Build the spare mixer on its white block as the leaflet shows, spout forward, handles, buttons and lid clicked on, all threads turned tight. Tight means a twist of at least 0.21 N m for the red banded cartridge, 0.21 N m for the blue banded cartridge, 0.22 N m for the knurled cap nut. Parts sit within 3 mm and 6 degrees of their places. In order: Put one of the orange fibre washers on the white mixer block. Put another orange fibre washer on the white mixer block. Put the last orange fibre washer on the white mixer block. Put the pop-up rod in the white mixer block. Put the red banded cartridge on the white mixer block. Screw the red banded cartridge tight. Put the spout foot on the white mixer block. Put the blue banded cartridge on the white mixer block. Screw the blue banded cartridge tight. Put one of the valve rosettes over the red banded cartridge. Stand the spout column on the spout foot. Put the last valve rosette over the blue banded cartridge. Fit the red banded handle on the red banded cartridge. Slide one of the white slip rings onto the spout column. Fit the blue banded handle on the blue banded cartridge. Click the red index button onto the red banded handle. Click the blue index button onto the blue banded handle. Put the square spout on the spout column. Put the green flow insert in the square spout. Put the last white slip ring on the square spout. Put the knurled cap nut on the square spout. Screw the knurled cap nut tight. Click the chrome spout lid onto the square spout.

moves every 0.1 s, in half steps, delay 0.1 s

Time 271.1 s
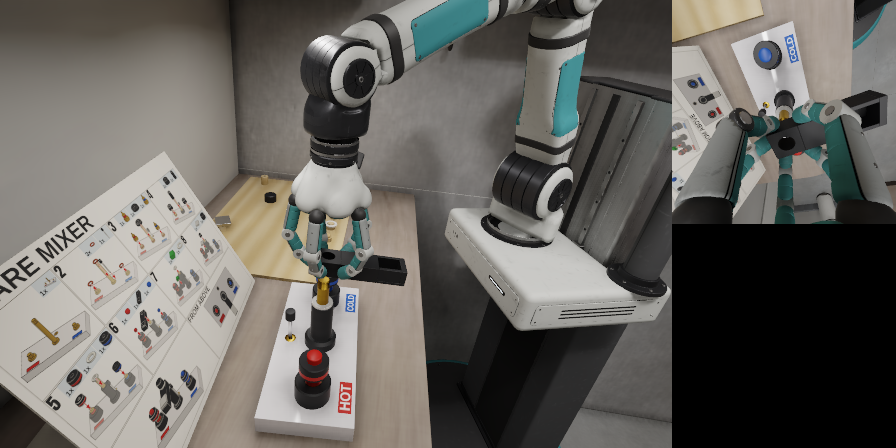C528 R500578366500600501526501403039t500478646i531486645m517530645r487522646l480494645e582483419

R502502501t498515492
R503498504498500499500t498515493l514503493
Rt498515493
Rt498515492
R502498501t498515492
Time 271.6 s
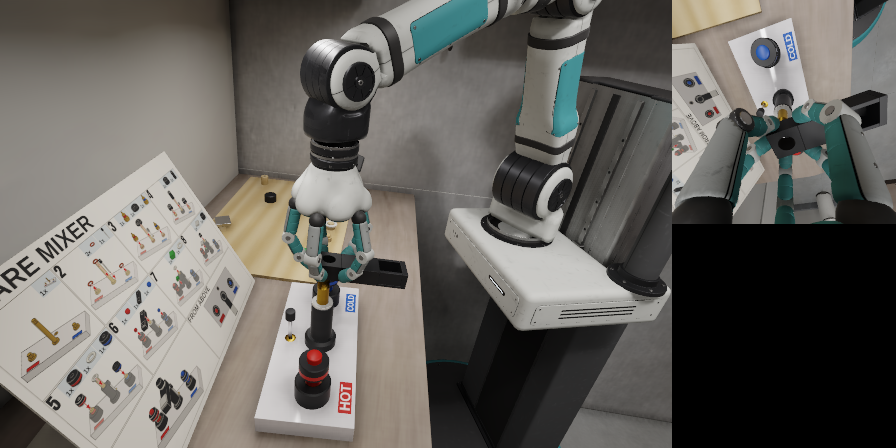C528 R500578365500600500526500403039t500477646i531486645m517530645r487521646l480494645e582483418

Rt498515492
Rt498515492
Rt498515492
Rt498515492
Rt498515492
Rt498515492
Rt498515492
Rt498515492
Rt498515492i494518495
Rt498515492
R502496505t498515492
Rt498515492
Rt498515492
Rt498515492
Rt498515492
R501498503t498515492
R499504502t498515492
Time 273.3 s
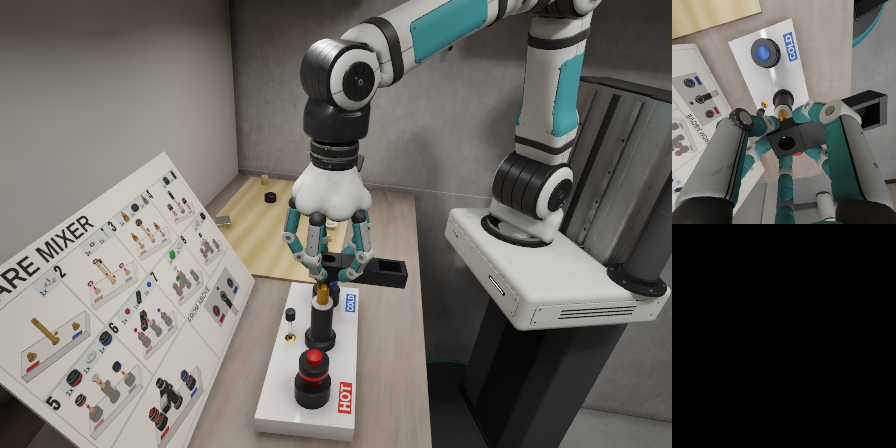C528 R500578366500600500526500403039t500478646i531486645m517530645r487521646l480494645e582483419

R498508504500502500500t498515492
R498512504t498515492
R498514504500502500500t498515492
R501518503t498515492
R501522503t498515492
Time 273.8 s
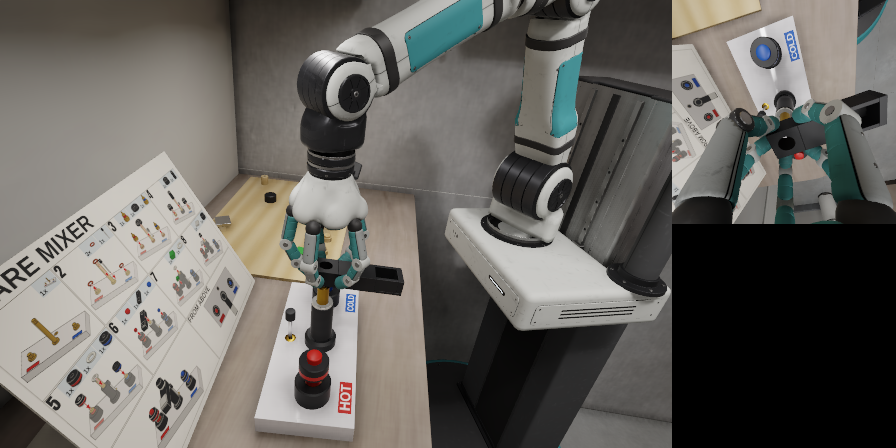C528 R499582366500600500525500403039t500478646i531486645m517530645r487521646l480494645e580484418

R502532501t498515492
R503540504t498515492
R503534504t498515492l513503493
R504522502t498515492
R504510502t498515492
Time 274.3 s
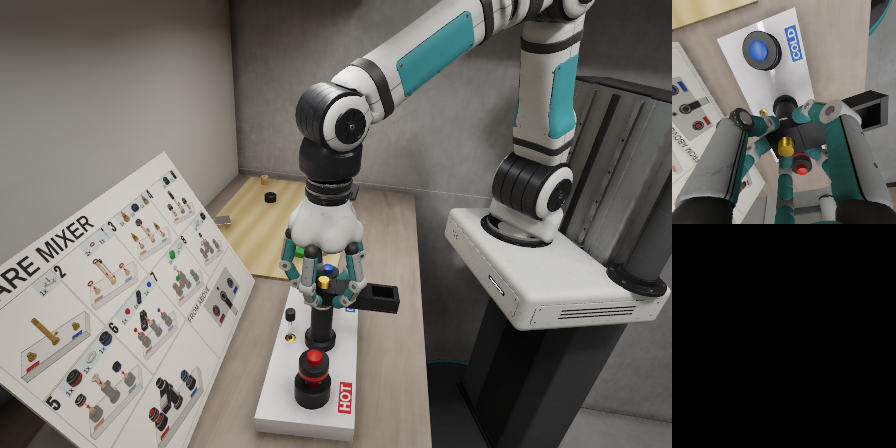C528 R499591366500600500525500403039t500477646i531486645m517530645r487521646l480494645e577485416

Rt498515492
Rt498515492
Rt498515492
R504500502t498511495i494510497m501487497r505483492l510503496
Rt499504498i498504499m501496499r501494498l504501499
Rt500499500i501500500m501500500r499500500l499500500
Rm501500500r499500500
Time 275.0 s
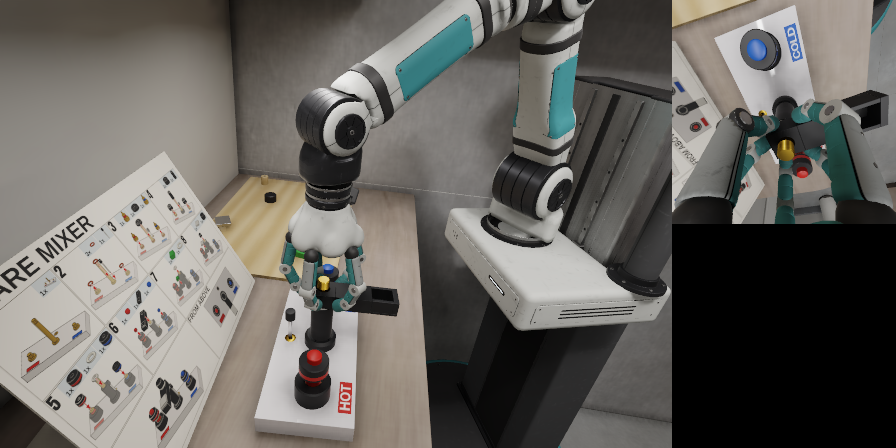C528 R499592366500600500525500403039t500477646i531485645m516530645r487522646l479494645e577485416

Rt500499500i502501500m502500500r499500500l500500499
Ri502501500m502501500l500500499
Rt500497499i504501500m503502500r498502499l498499499
Rt500491500i509500501m507505501r494506500l491496501
Rt500485500i515499501m512509501r491510500l484494501
R501498503t500485500i515498501m512510501r491510500l484494501
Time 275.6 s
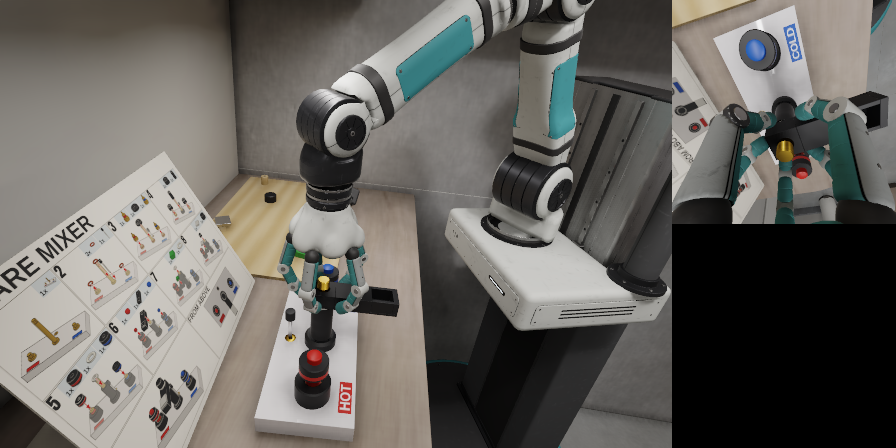C528 R500592366500600500525500403053t500469646i538485645m521535645r483527646l472491645e577485416

Rt500487500i513498501m510509501r492509500l486496501
Rr494507501l491497501
Rt500495501
Rt500498500i501500500m501500500
Rt500499500i499500500m499499500
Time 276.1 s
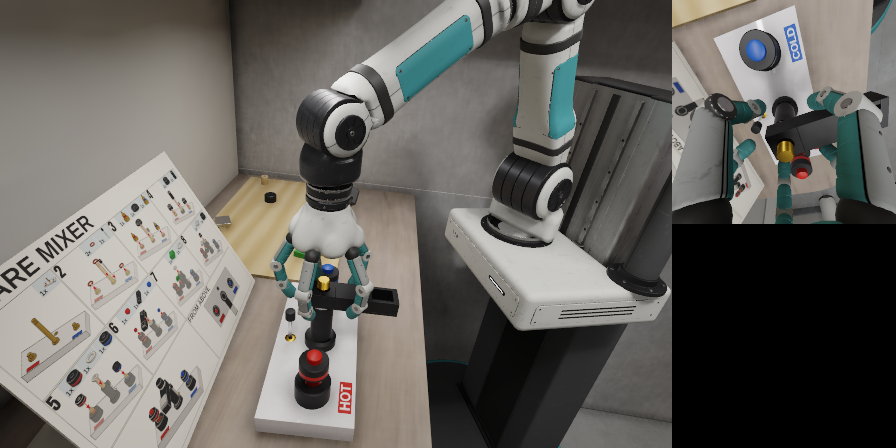C528 R500592366500600500525500403084t500453646i553483646m533545647r473538647l455485647e577485416

Ri498501500m498498500
Ri497501500m498498500
Ri497501500m498497500
Ri497501500m498497500
R501496503t500502500i499500500m499499500r501498500l502501500
R501486503t500505500i496501500m498497500r503495500l505502500
R502474501t500508500i493502500m496495500r505492500l508503500
R504464502t500510500i490503500m494492500r506491500l510503500
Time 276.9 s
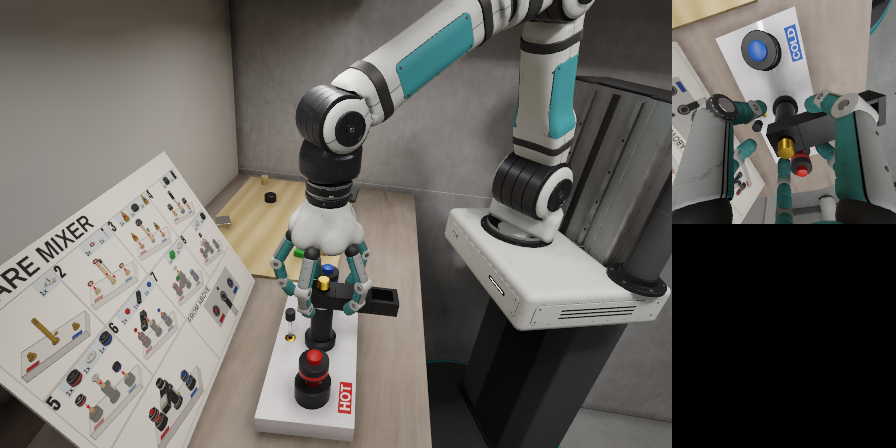C528 R499590366500600500525500403076t500456647i548484647m529541647r474536647l458486647e577485416

R502458505500502500500t500511500i489504500m493491500r507491500l511503500
R500462525500510500500t500505500i489504500m493490500r504495500l505502500
R498470549500522500500t500505500i489504500m493491500r503496500l505502500
R496486582500542500500t500504499i496501499m497496499r504495498l506502498
R490502604500562500500t500501500i499500500m500499500r501499500l502500500
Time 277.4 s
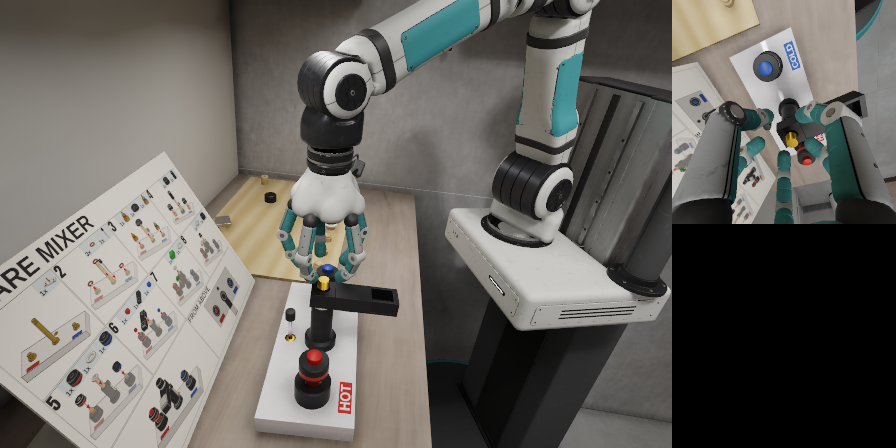C528 R499581373500600500513500401050t500468646i532490647m520528647r481526647l469490647e581483420

R486520613500580500500t500501500i498501500m499498500
R482534611500592500500t500503499i494502498m496495498r503496498l505501498
R481544608500600500500t500509497i487504495m492489495r507489495l512504495
R482548604502602501500t500499500i499500500m500499500r499501500l499500500
R482550600503602499500i503499502
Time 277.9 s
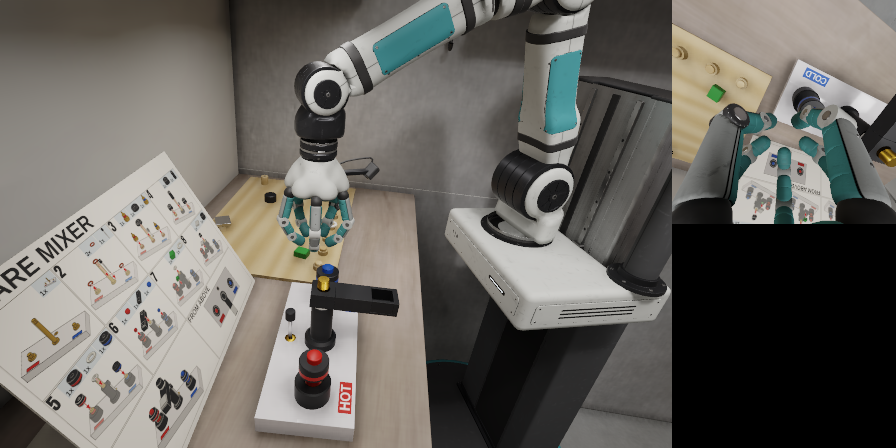C528 R494590402500600499436499423033t500474645i524492644m515521644r486518644l478492644e583482426

R484554596501602498500t500495502
R482554595502602501500
R485554590502600501500
R487548577502586501500
R491542561502568501500
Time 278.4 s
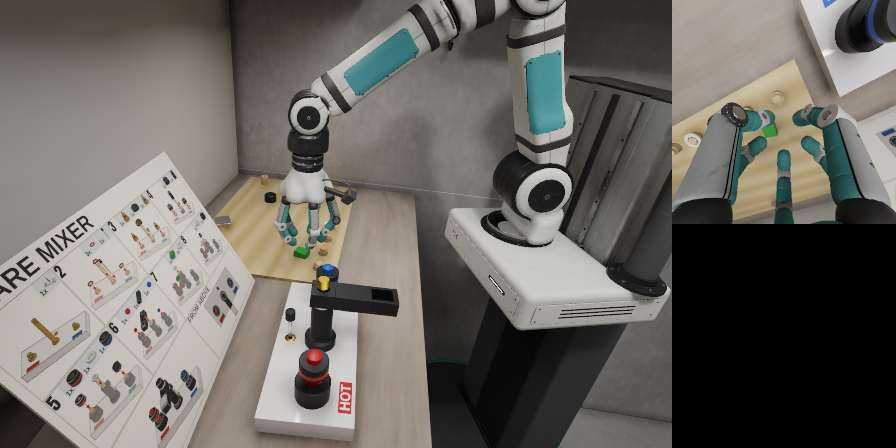C528 R489605427501600499400501506045t500469647i529491646m518524646r482525646l471490646e574484430

R494534540502544501500
R497526521502524501500
R500516509501512503500
R503508504499504502500
hold
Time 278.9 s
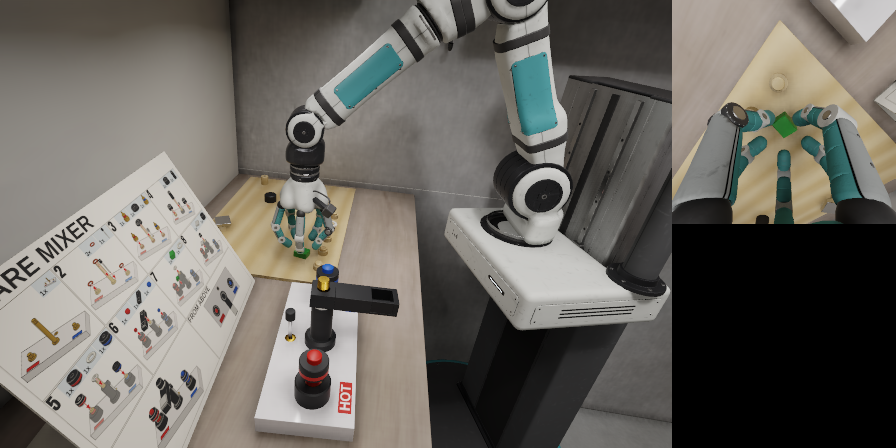C528 R488612435500600500407500536045t500469647i529491646m518524646r482525646l471490646e568487432

R502500501
hold
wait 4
R500506500t500502500i498501500m498499500r501498500l502501500
R498514499t500503499i496501499m497497499r502497499l503501499
R500520500t500501500i499500500m500500501r500500501l500500501
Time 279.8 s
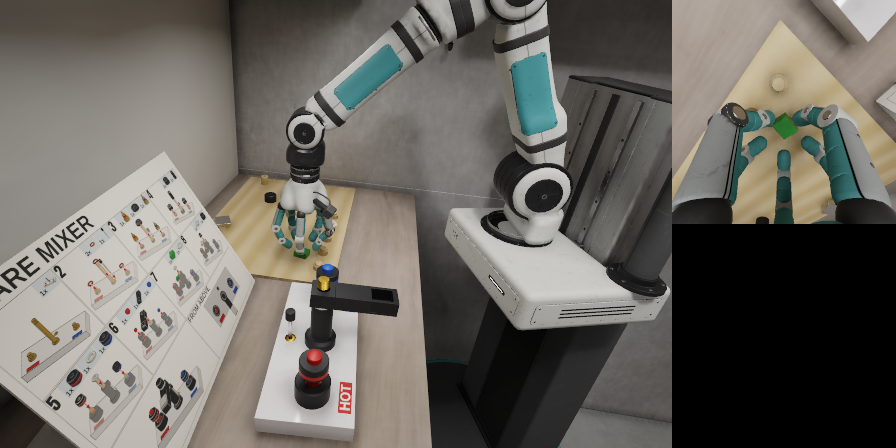C528 R488613435500600500407500536045t500469647i529491646m518524646r482525646l471491646e567487432

R502520501t500503501i497501501m499498501r502498501l502501501
R502514501t500504501i497501501m498497501r502497501l503501501
R502504501t500505500i496502500m497496500r503496500l505502500
Rt500506500i494502500m496495500r504495500l506502500
Rt500506500i495502500m496495500r504495500l505502500
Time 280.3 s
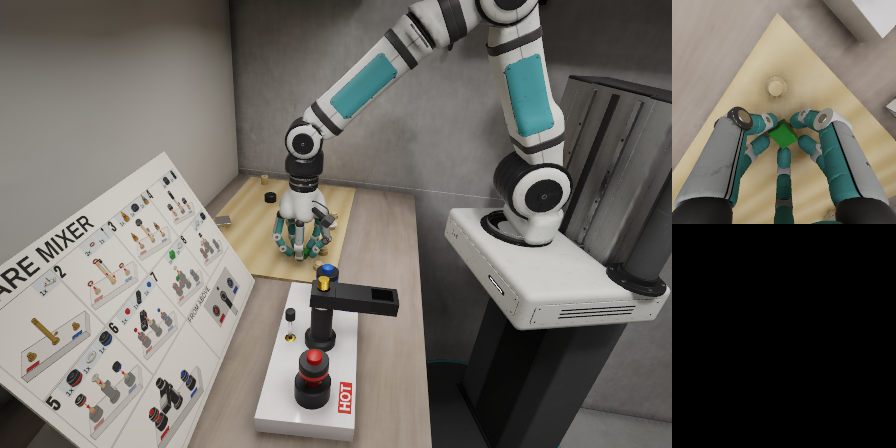C528 R487617434500600500407500536035t500475647i524492647m515521647r485521647l475492647e565488432

Rt500501500i495502500m499499500r502497500l506502500
Rt500500499i494502500r500499499l506502500
Ri494502500l506502500
Rt500504498i497500498m497496498r503496498l503501498
Rt500508497i494502495m494492496r507491496l507502495
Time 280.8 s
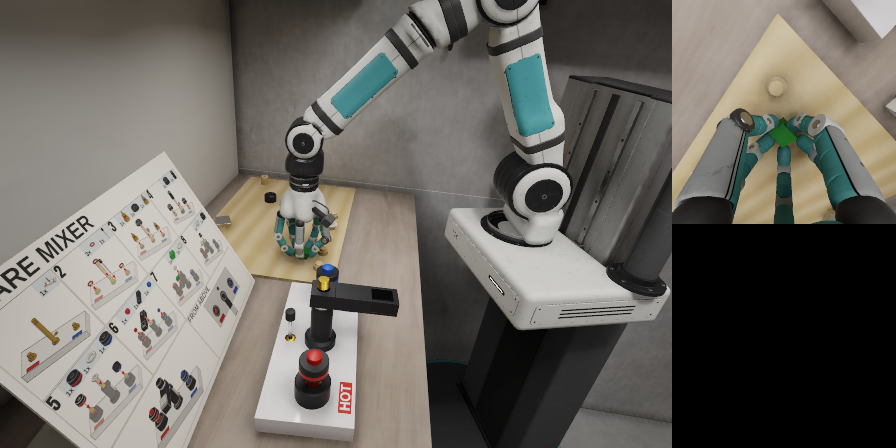C528 R487617434500600500407500536032t500476647i518495648m514520648r486520647l481494648e565488432

Rt500511496i489503493m492488494r509488494l512503493
R502496501t500511495i487504493m491488493r509487493l513504493
R502484501r506488493
R504470497500498500500i488503494m493488494r505488494
R513450480500496500500l513504493
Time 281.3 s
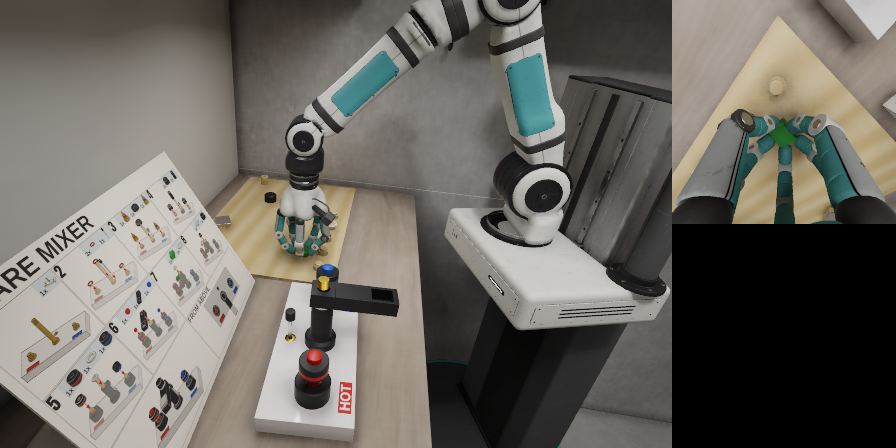C528 R487615434500600500407500536028t500477647i517495646m512518647r489518647l482494647e565488432

R525436459500492500500
R540430435500488500500
R550432418501486498500
R552434410501484498500m494488494r504488495
R552438410498484499500
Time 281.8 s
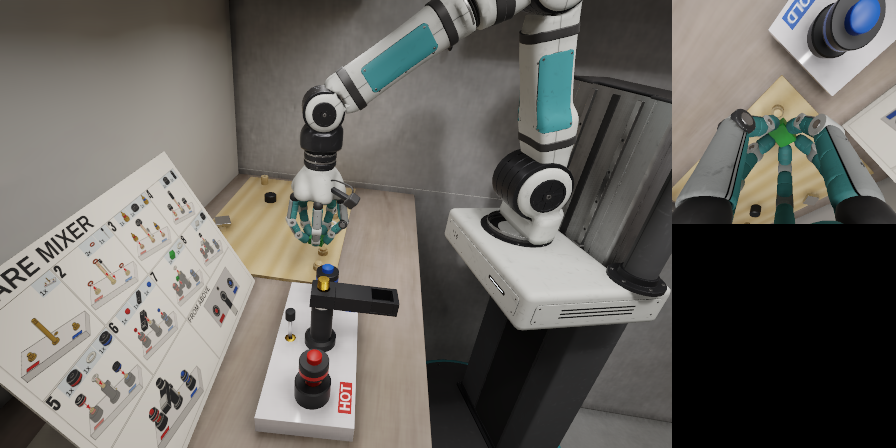C528 R497598419500600501404500526028t500477647i517495646m512518647r489518647l482494647e581483429

R551442407498486499500
R551446403498488499500
R551452400498488499500
R550456397498488499500m495488494r503487494
R549464395498488499500
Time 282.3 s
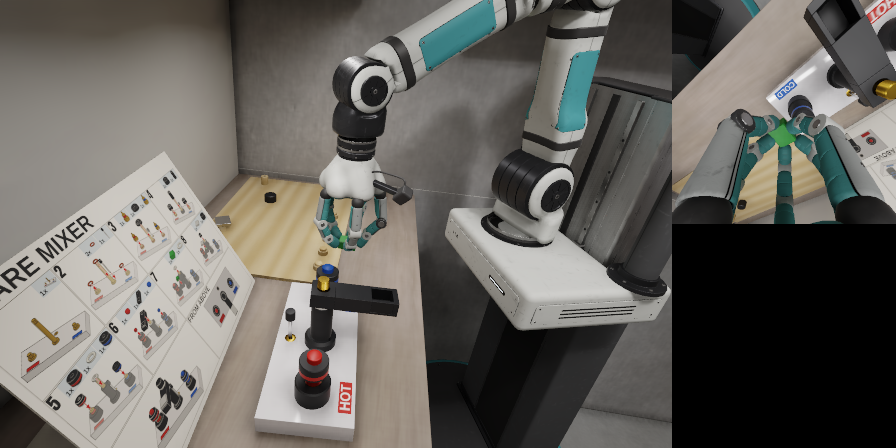C528 R510584392499600501401499514028t500477647i517495646m512518647r489517647l482494647e596481429

R546472395499488497500
R540484408499488497500
R531498423498492499500
R521510450498494499500
R512516470
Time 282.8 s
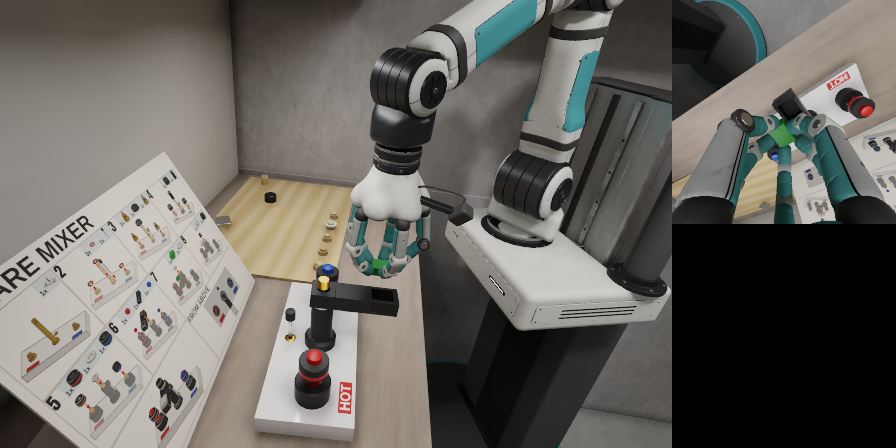C528 R521580368500600501400500505028t500477647i517495646m512518647r488517647l482494647e596481427

R505514487
R504508497
hold
Ri488502494m496488494r502487494l514505492
hold
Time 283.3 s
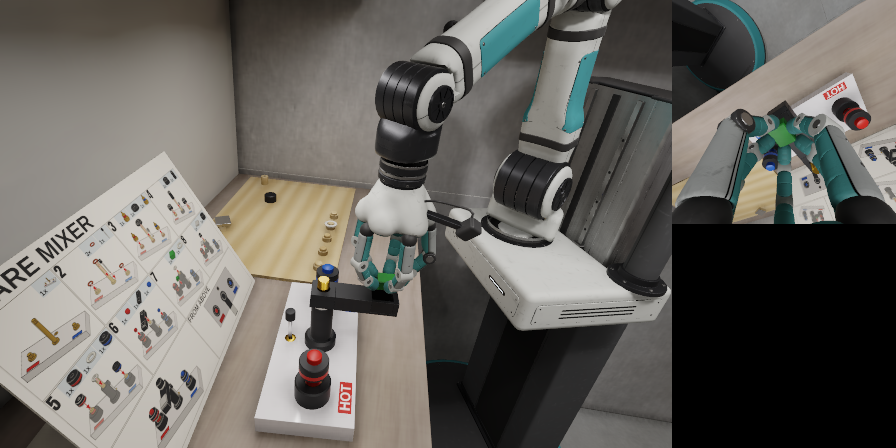C528 R522582365500600501400500504028t500477647i517495646m512518647r488517647l482494647e594481425

hold
hold
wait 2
R497504501498496499500
R496510500498494499500
R496514500499494502500m497488495r501488495
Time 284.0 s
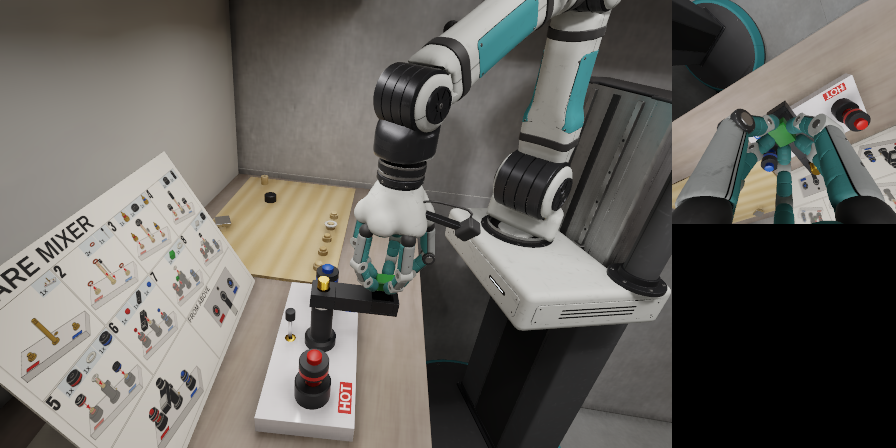C528 R522583365501600500400501502028t500477647i517495646m512518647r488517647l482494647e594481425

R497516501499496502500
R501514503500496500500
R501512503
R501506503500500500500
hold
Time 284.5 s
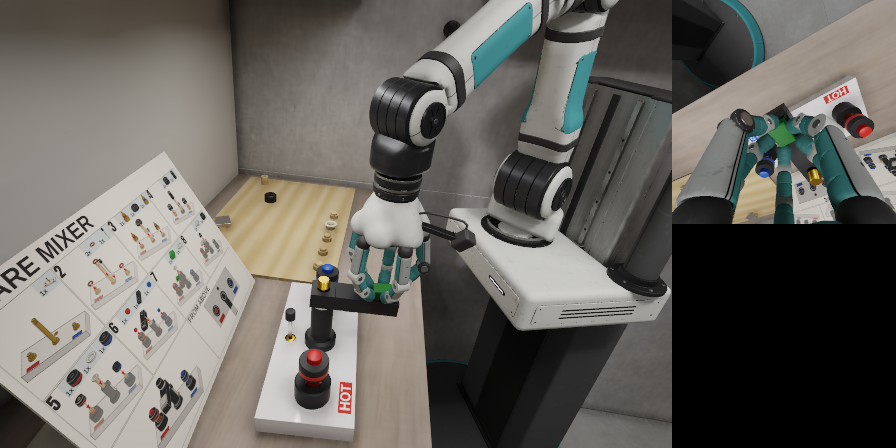C528 R521587365500600500400500499028t500477647i517494646m513517647r488517647l482494647e592481424

hold
hold
Rt500506498i494501497m498494498r500494498l507503497
Rt500501500i499500500m499500500r500499500l501500500
Rt500499500i501500500m500501500r500501500l499500500
Rm501501500r499501500
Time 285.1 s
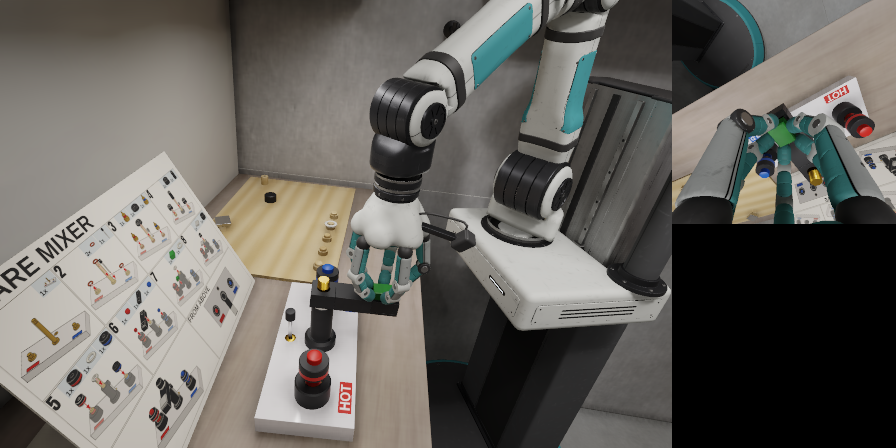C528 R521587365500600500400500499029t500475648i518494647m513518647r488517647l481493648e592481424

Rt500500499i501500499l500500499
Rt500499500m502501500r499501500l499500500
Rt500496499i505498500m504504500r496504500l495499499
Rt500493499i509497500m506507500r493508500l491497499
Rt500496499m506507499l493498499
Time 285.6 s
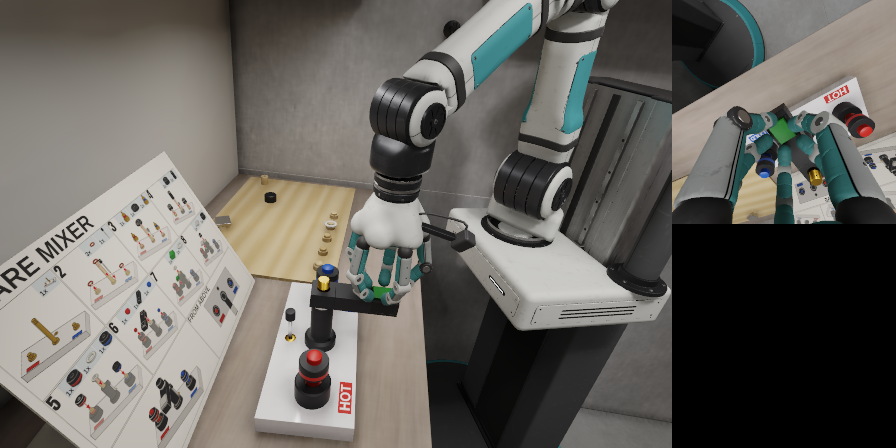C528 R521587365500600500400500499036t500472647i521493646m515520647r486520647l478493647e592481424

Rt500499500m504506500r494507500
Rt500502500m502503500
Rm499499501
Rr499501500l500500501
Rm498498500
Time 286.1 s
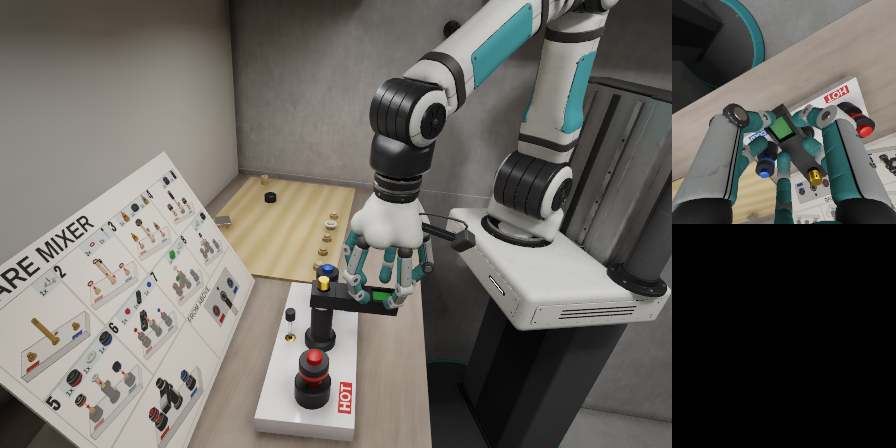C528 R521587365500600500400500499048t500470647i528491646m519526647r480527646l472491646e592481424

Rm498498500r502498500
R501494503r503497500
R501480507
R496472528
R492476564500502500500m500501500l499500500
R486490595500504500500m501501500
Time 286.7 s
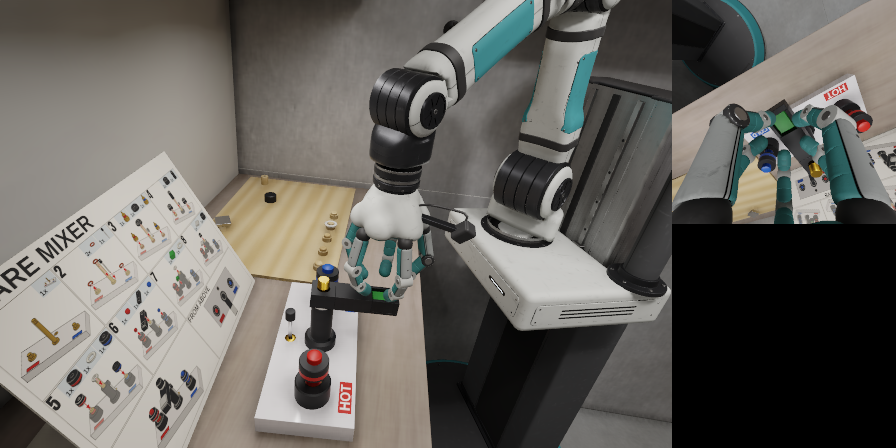C528 R520584367500600500400500499043t500470647i528491646m517523647r482524646l472491647e594481425

R482506616500504500500
R480520624500504500500
R481530626502504501500
R479536625502504501500
R480538624502504501500
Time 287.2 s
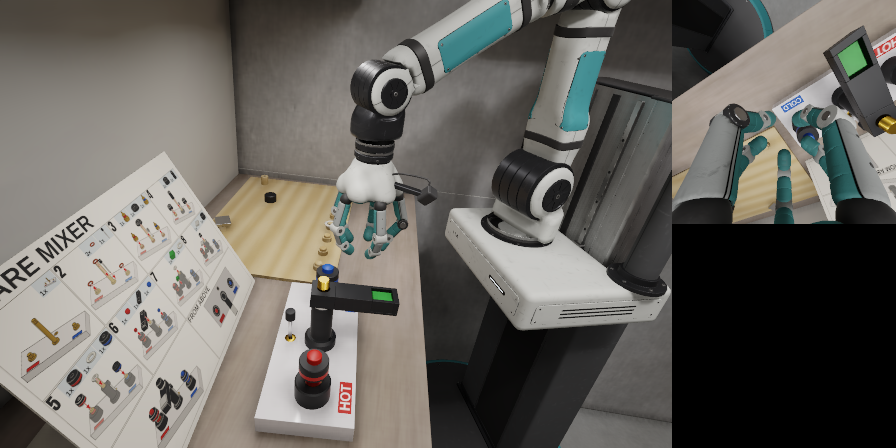C528 R516587396500600499400500503044t500471647i528491646m518524647r483524646l471491647e601480431

R480538624502506501500
R479538625
R479538625503504499500
R479538625503504499500
R479538625504504502500
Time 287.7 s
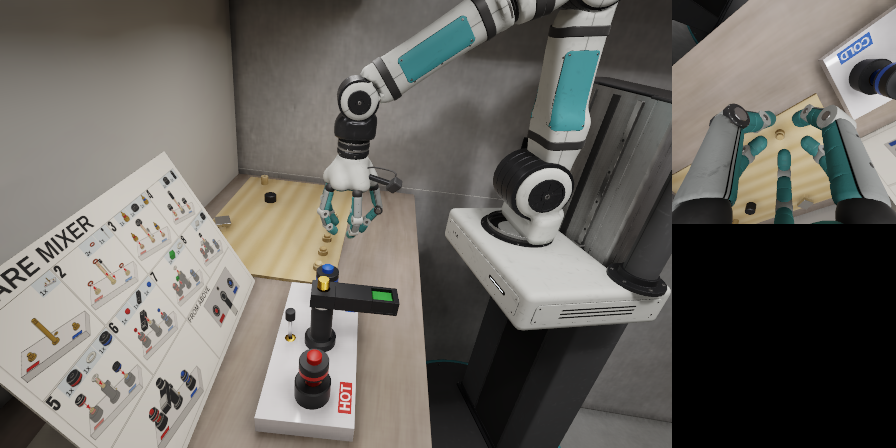C528 R510597429501600499400501507044t500471647i528491646m518524647r483524646l471491647e596480431

R479536625504506502500
R481534617
R482534602502504501500
R487530577
R493526551
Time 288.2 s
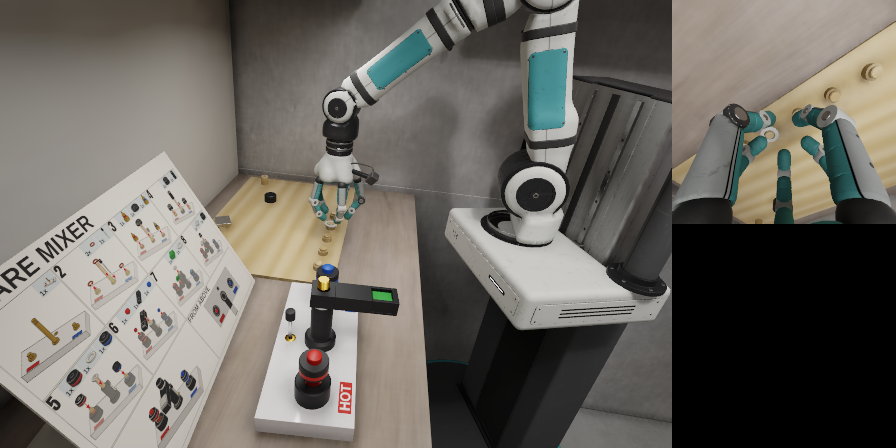C528 R504607460500600499401500511044t500471647i528491646m518524647r483524646l471491647e582483437

R496520528
R499514511
hold
R500502500
hold
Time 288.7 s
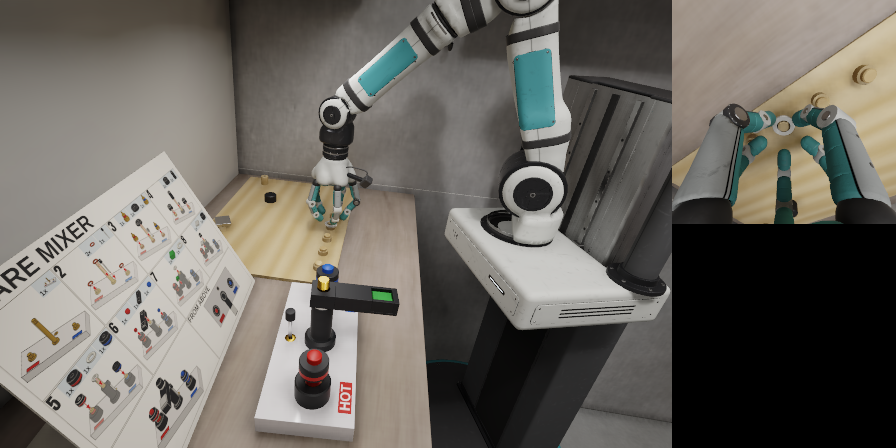C528 R503612468500600500401500511044t500471647i528491646m518524647r483524646l471491647e577484440

hold
R502498501
hold
R502498501500502500500
hold
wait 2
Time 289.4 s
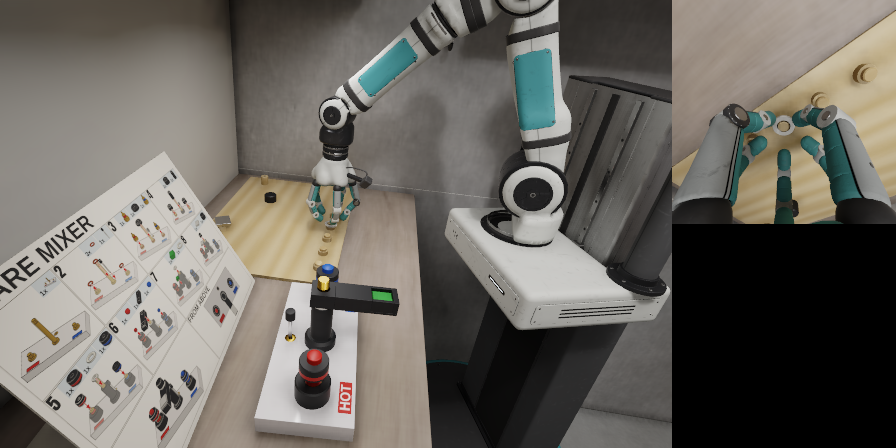C528 R503612468500600500401500512044t500471647i528491646m518524647r483524646l471491647e577484440

hold
hold
R501500498
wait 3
R503508499t500502500i498501500m498498500r501498500l503501499
R504518497t500504499i496501499m497496498r502496499l506502498
R503526499t500501500i499500500m499499500r500499500l502501500
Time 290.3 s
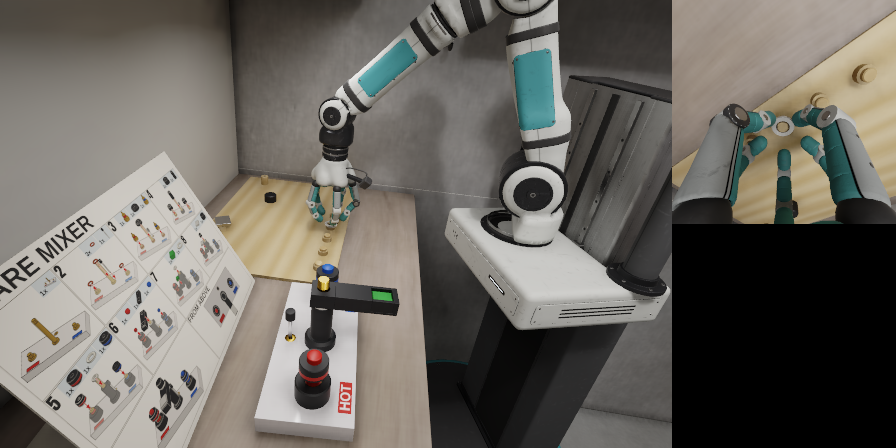C528 R503613467500600500401500512043t500471647i528491646m518524647r483524646l472491647e576484440

R502526501t500503500i497501500m498497500r502498500l503501500
R502516501t500504501i497501501r502497501l503501501
Rt500505500i496501500m497496500l504501500
Rt500505500i495502500m497496500r503496500l505501500
Rt500506500i495502500m497496500r503496500l505502500
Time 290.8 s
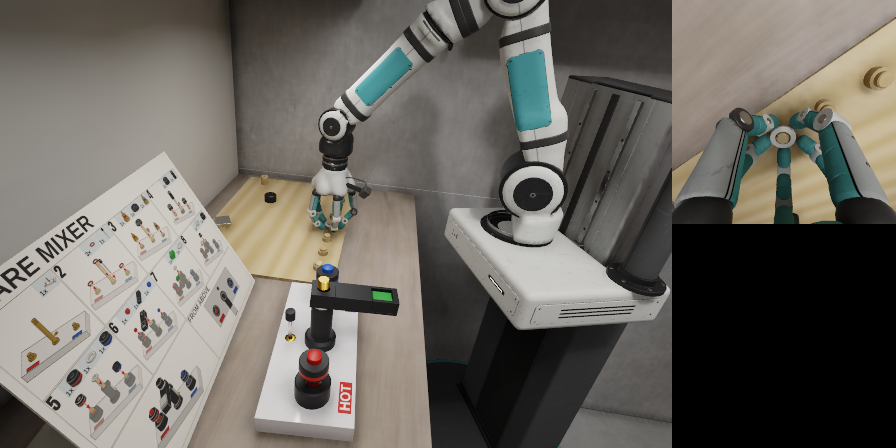C528 R503618467500600500401500512033t500477647i523492647m514520646r485520647l477493647e573485441

Rt500501500i495502500m500499500r504495500l505502500
Rt500502499i498501499m498498499r502498499l503501499
R502498501t500506497i494502496m495494496r505494496l507502496
R502488501t500509495i489503494m492490494r507490493l511503493
R501474498t500510495i488504493m492489493r508489493l513504493
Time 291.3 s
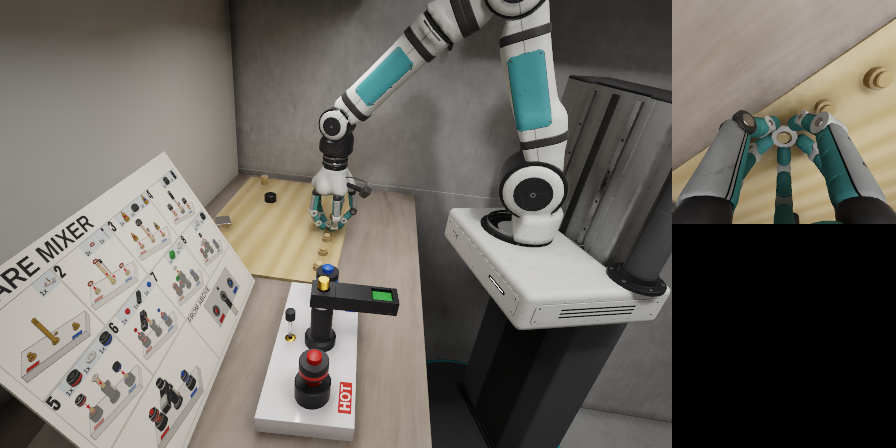C528 R503617467500600500401500512029t500479647i521494647m514518647r487518647l480493647e573485441

R501458494l512503494
R502450480
R499450447500498500500
R497452414m492490494
R497454393
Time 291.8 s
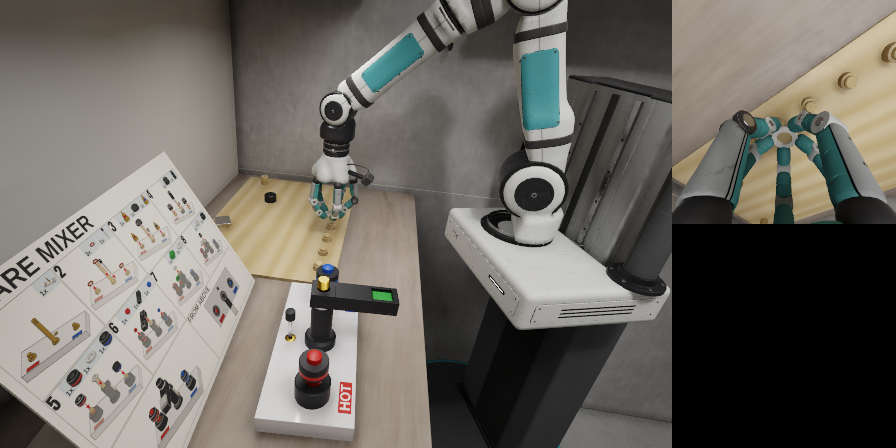C528 R503607462500600500401500512027t500480647i520494646m513517646r487517647l480494646e581483437

R497456384
R497458382
R496458383498498499500
R497458384
R497460382
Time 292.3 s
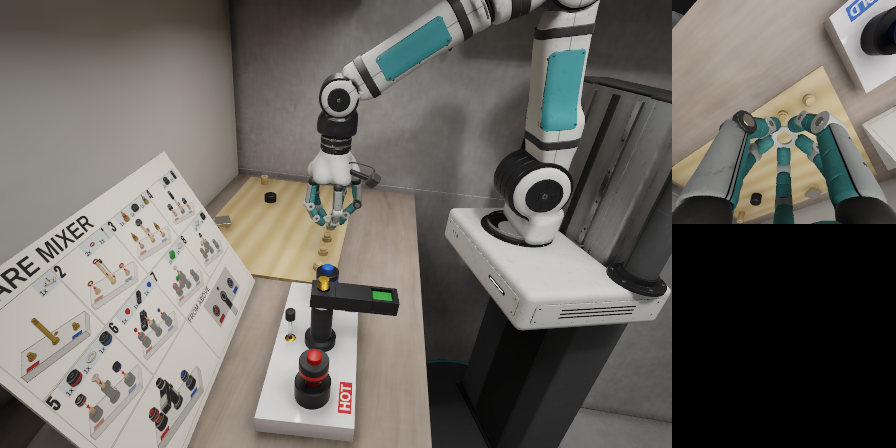C528 R502595431500600501401500511027t500480647i520494646m513518646r487517647l480494646e590481431

R497460382497498501500i489503495m491491494r509490493
R496458383
R496458383
R496458383498498499500
R497462382
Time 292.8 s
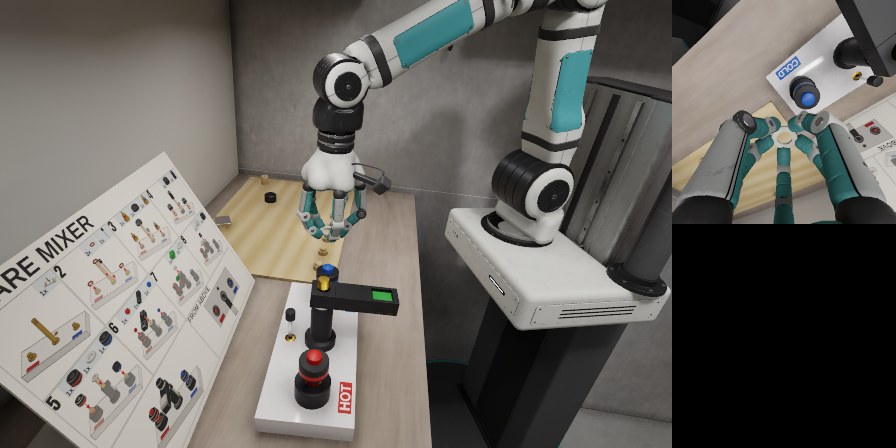C528 R501584399500600501400499510027t500480647i520494646m513518646r487517646l480493646e590481428

R496470383
R496482395
R497494414
R498506442
R500514468
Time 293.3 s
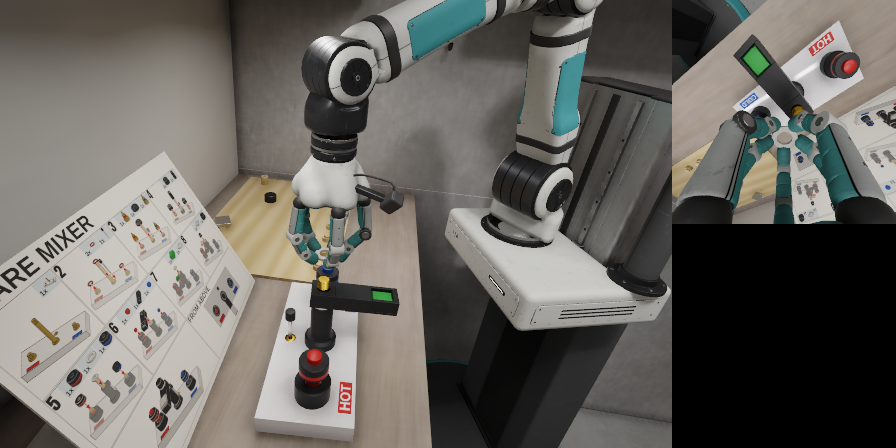C528 R500578370500600501400500509027t500480647i520494646m513518646r487517646l480493646e583483420

R501514487
R502508496
Ri488502494m492490494l511504494
hold
R501498503
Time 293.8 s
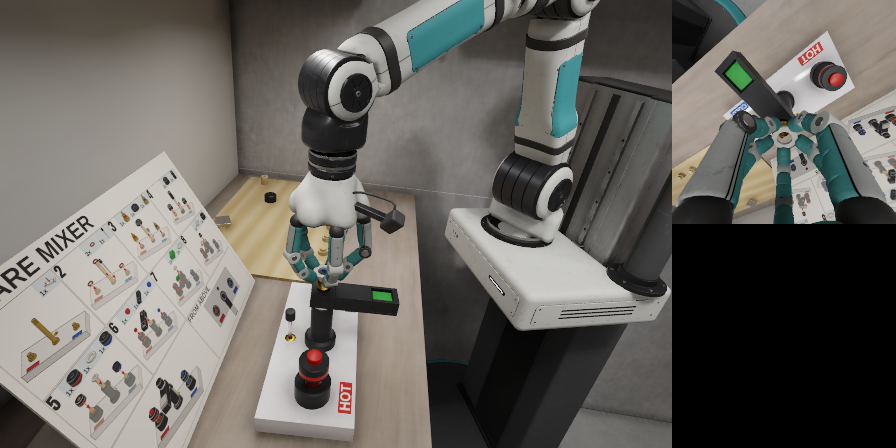C528 R500581365500600500400500509027t500480647i520494646m513518646r487517646l480493646e580484418

hold
hold
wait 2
R503498504
hold
Ri489504495m491491495r508490494l512502495
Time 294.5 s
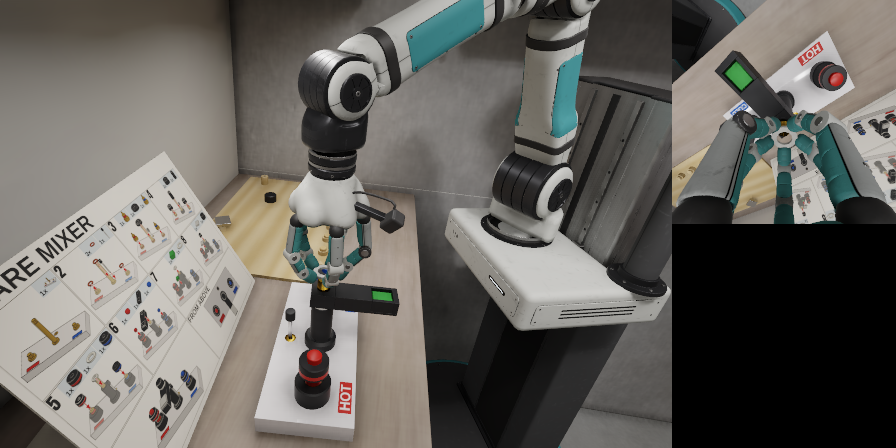C528 R500581365500600500400500509027t500480647i520493646m513517646r487518646l480494646e580484418

R501498503
hold
hold
hold
hold
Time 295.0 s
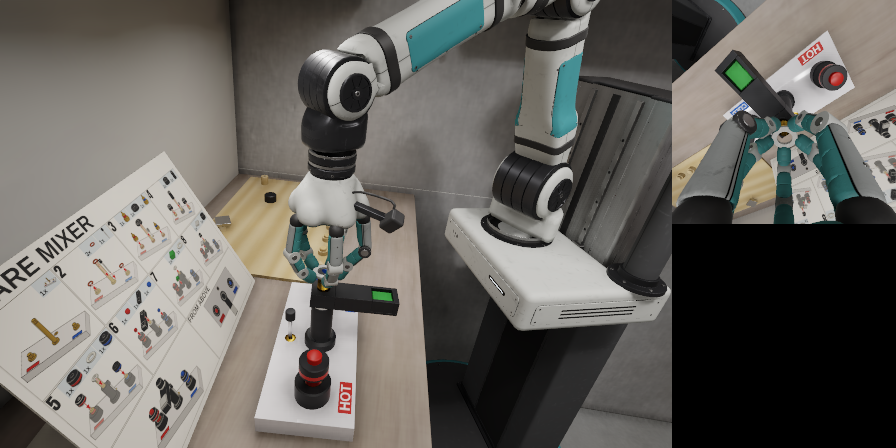C528 R500581365500600500400500509027t500480647i520494646m513518647r487518646l480493647e580484418

hold
R503504504
R503510504
R503512504
R503514504
R503514504
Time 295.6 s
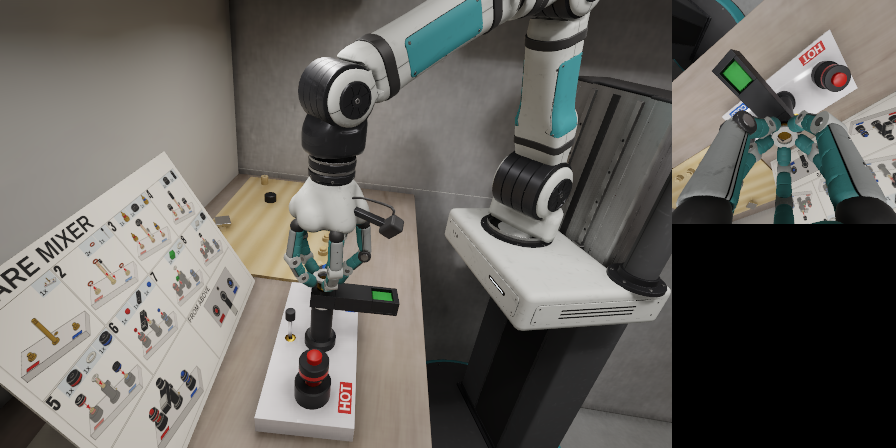C528 R500583366500600500400500509027t500480647i520494646m513518647r487518646l480493647e580484417

R501512503
R502506501
hold
hold
R501498503
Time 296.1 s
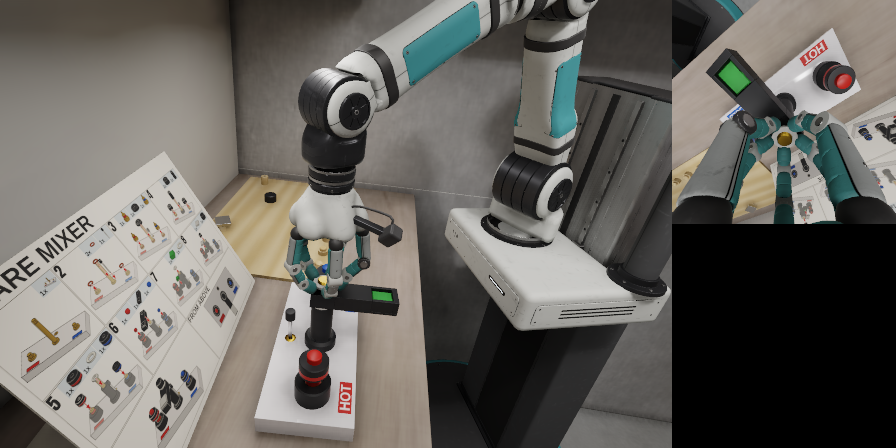C528 R500586366500600500400500509027t500480647i520494646m513518647r487518646l480493647e579484417

Rt500507497i491503496m493493496r506493496l509503496
Rt500502499i497501499m498497499r502498499l503501499
Rt500499500i501500500m500501500r500501500l499500500
hold
Rt500499500i501500500m500501500r500500499
Ri501500500m501501500r500501500l499500500
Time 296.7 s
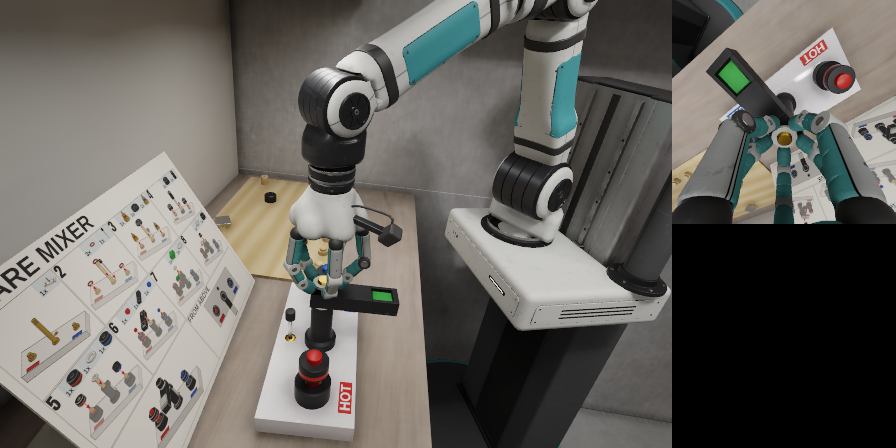C528 R500586366500600500400500509030t500478647i521493647m514519647r486519647l479493647e579484417

Rt500497500i503499500m502503500r498502500l497499500
Rt500494499i505498499m504505499r496505499l493498499
Rr497504500l495498500
Rt500497500i503499500m502502500r499502500l497499500
hold
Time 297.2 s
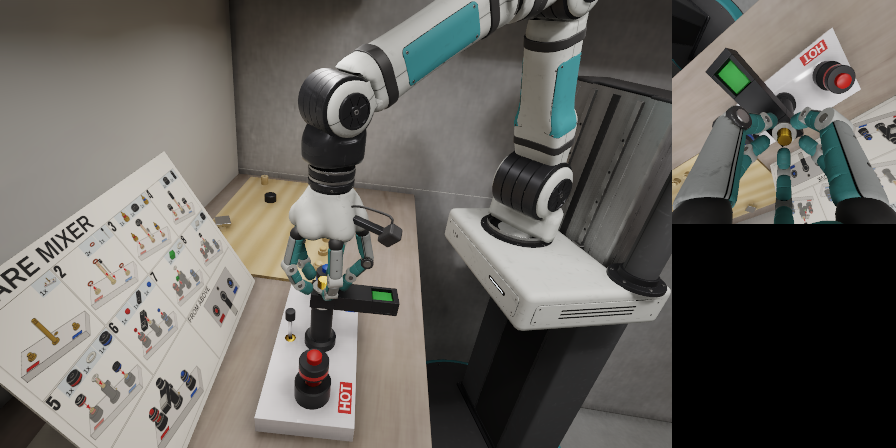C528 R500586366500600500400500509040t500472646i526492646m517523646r483523646l474491646e579484417

Rm499500500
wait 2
R503484504
R500470509500498500500t500498500i502499500m501501500r499501500l498499500
R492462535500492500500r499502500
R483466564500488500500t500498500i502499500
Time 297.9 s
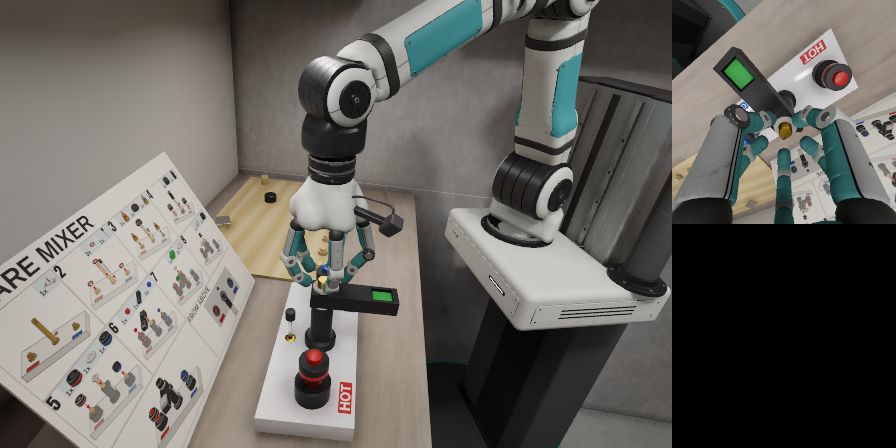C528 R500582367500600500400500507042t500471647i528491646m517524646r483523647l473491647e580484418

R476482594500482500500r499501500l499500500
R469502613500476500500l499500500
R466516623500474500500
R466522623502476501500
R467526621502476501500
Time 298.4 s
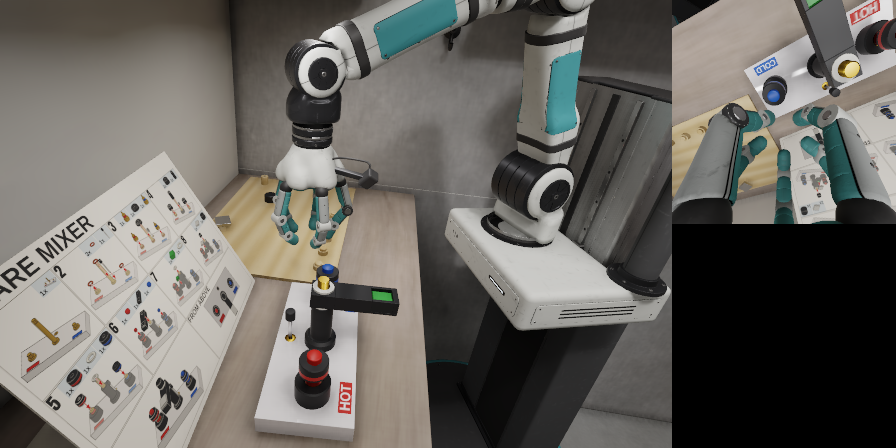C528 R492581394500600499401500488045t500469647i529491647m518525646r482525647l471490647e582483424

R466526620502476501500
R467528621502476501500
R467528621502476501500
R466528623502474501500
R465528622502474501500
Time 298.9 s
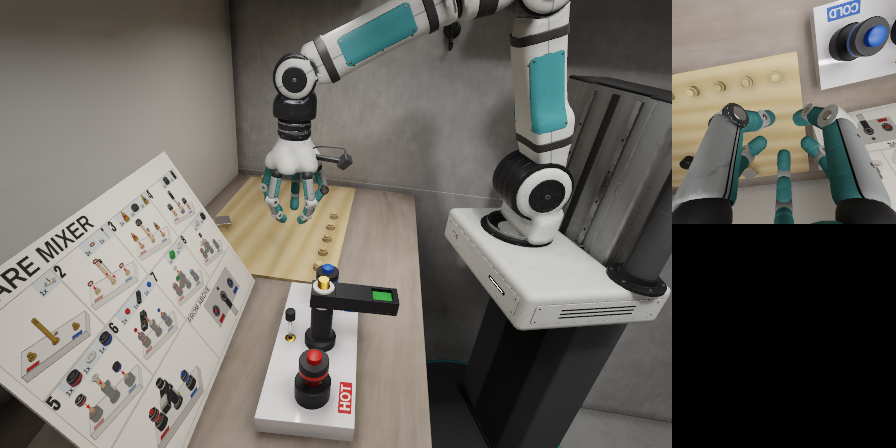C528 R482589426500600499406500466045t500469647i529491647m518525646r482525647l471490647e576484429

R466528620502476501500
R466528620502476501500
R467528621502476501500
R467530621502476501500
R466530620502476501500
